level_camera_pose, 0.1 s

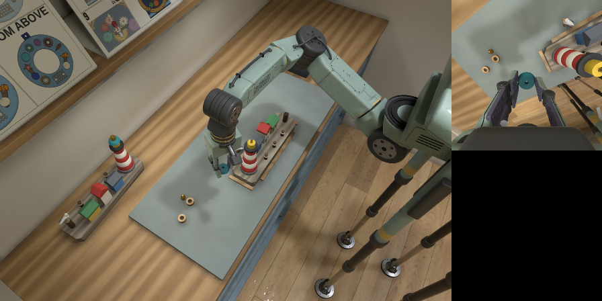R -12 795 502, -1 100 0, 89 1 45, 32. Base. Camera 977, 0 82 57, 100 1 0
R497699376499600500589501545032 B500500500

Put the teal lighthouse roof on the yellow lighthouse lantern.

R503689381500600500584500554028
